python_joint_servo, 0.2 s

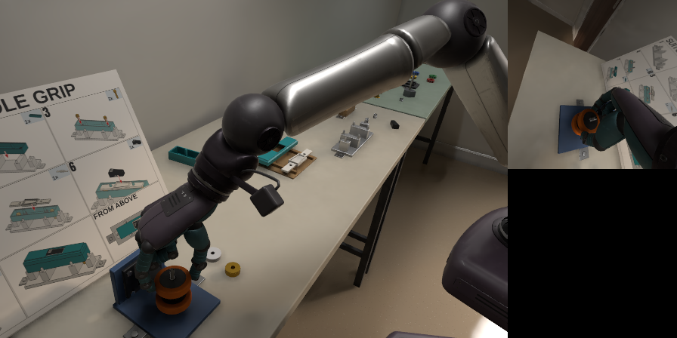R joints -35 48 47 71 -39 38 8, 345 597 868, 0 0 -100, 26 97 0, 28, tips 15 18 124, 15 76 125, 6 45 62, -10 43 56, -22 42 51. Torso joints 515. Base. Camera 20 760 1263, 63 -58 -52, -64 -76 7
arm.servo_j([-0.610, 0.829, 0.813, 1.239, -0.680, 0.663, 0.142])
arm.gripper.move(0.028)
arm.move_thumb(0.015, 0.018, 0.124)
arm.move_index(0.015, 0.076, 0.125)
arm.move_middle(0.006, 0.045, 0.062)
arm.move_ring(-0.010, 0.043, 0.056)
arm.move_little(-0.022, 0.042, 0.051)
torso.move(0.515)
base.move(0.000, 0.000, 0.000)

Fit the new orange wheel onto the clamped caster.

arm.gripper.move(0.013)
arm.move_thumb(0.015, 0.031, 0.123)
arm.move_index(0.017, 0.065, 0.124)
arm.move_middle(0.006, 0.045, 0.064)
arm.move_little(-0.021, 0.041, 0.051)
